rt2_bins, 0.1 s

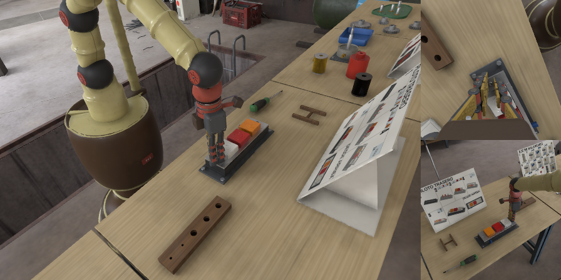R 618 -24 65, 0 0 -100, -89 46 0, 13. Base. Camera 1005 -462 628, -51 56 -65, 78 62 -8

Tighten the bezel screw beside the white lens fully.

0 129 128 128 127 128 169 230 128 128 128
